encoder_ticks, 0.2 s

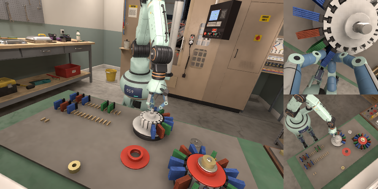R joints -31 24 114 -8 31 121, 377 242 879, 5 4 -100, 11 -99 -4, 12, tips 0 -19 146, 7 8 145, -9 8 143. Torso joints 253. Base. Camera 971 350 1208, -88 -26 -40, -33 94 11
1695,2325,3341,1958,2397,3422,12,0,-19,146,7,8,145,-9,8,143,253,0,0,2048

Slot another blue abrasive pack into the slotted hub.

1694,2325,3341,1957,2397,3424,13,0,-20,146,7,8,144,-9,8,143,253,0,0,2048
